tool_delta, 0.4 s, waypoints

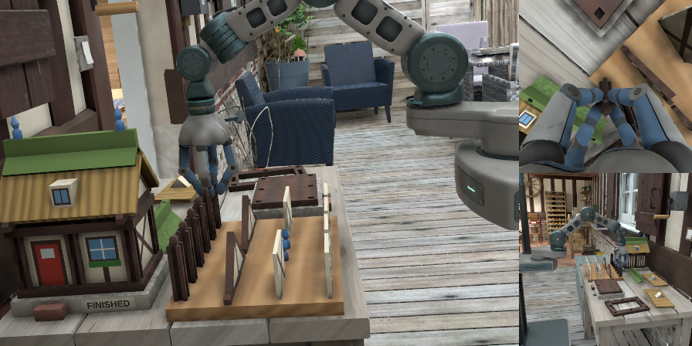R -137 345 1233, 0 100 0, -10 0 -100, 17, tips 0 -18 158, 18 0 158, 0 18 158, -18 0 158. Base. Camera 460, -2 25 97, 100 10 0

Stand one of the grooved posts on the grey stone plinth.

R500500495500500500483t500514491i478500486m500477486r522500486 B500500500
